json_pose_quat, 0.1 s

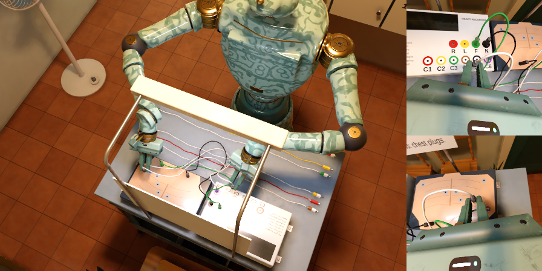R 674 -241 111, 66 12 -74, 18 -98 0, 12. L 601 88 121, 64 -15 -75, -24 -97 0, 12. Base. Camera 989 226 1429, -36 -22 -91, -43 90 -5
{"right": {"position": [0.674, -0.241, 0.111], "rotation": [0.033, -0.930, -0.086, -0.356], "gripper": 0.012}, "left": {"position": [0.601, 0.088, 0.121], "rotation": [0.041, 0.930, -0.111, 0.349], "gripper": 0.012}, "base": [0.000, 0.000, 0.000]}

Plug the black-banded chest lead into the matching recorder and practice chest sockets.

{"right": {"position": [0.663, -0.241, 0.097], "rotation": [0.034, -0.930, -0.087, -0.355], "gripper": 0.000}, "left": {"position": [0.620, 0.075, 0.116], "rotation": [0.042, 0.929, -0.112, 0.351], "gripper": 0.000}}
